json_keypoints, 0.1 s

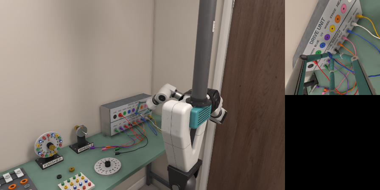R 573 -374 166, 74 -2 -67, -67 1 -74, 12, tips 0 -22 199, 7 1 198, -6 1 198. Base. Camera -272 614 716, 61 -74 -29, -77 -64 2
{"arm": {"points": [483.9, -372.2, 246.6, 583.5, -374.7, 177.8, 562.3, -374.3, 154.4], "thumb": [0.0, -22.4, 199.5], "index": [7.4, 1.4, 198.1], "middle": [-6.4, 1.4, 198.3]}, "base": [0.0, 0.0, 0.000]}

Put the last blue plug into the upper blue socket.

{"arm": {"points": [523.4, -370.8, 241.6, 627.4, -377.9, 178.2, 597.9, -376.0, 145.0], "thumb": [0.0, -22.3, 198.9], "index": [-16.4, -0.8, 189.1], "middle": [17.1, -1.7, 189.3]}, "base": [0.2, 0.0, 0.000]}
